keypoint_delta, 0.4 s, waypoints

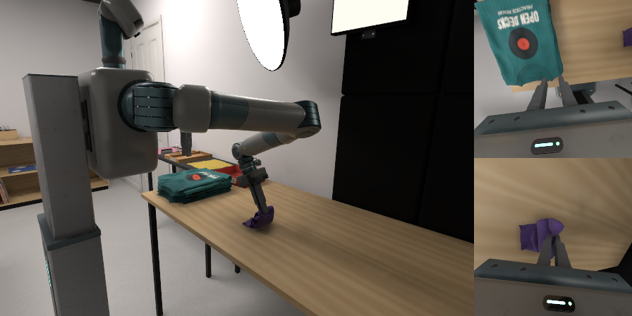R 108 446 1000, 33 89 -30, 66 -45 -60, 9. L -240 264 1254, 0 100 1, 65 1 -76, 30. Base. Camera 512, 0 22 97, 100 0 0

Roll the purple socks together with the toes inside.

R465516525555460458543452470 L500500500 B500500500
